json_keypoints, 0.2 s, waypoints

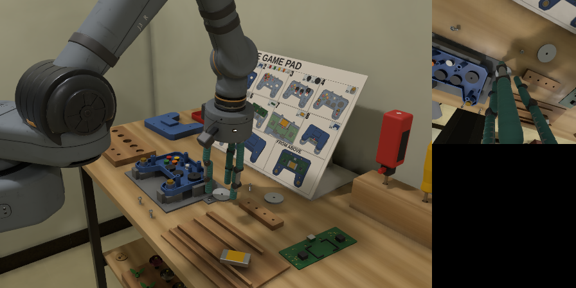R 492 39 31, -1 12 -99, 97 -24 -3, 50. Base. Camera 135 -668 486, 39 82 -41, 90 -43 0
{"arm": {"points": [492.3, 25.5, 149.8, 457.5, 47.9, 31.9, 525.7, 30.7, 29.4]}, "base": [0.0, 0.0, 0.000]}

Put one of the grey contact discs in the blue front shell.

{"arm": {"points": [492.8, 26.4, 140.9, 457.9, 48.8, 22.9, 526.2, 31.6, 20.4]}, "base": [0.0, -0.2, 0.000]}
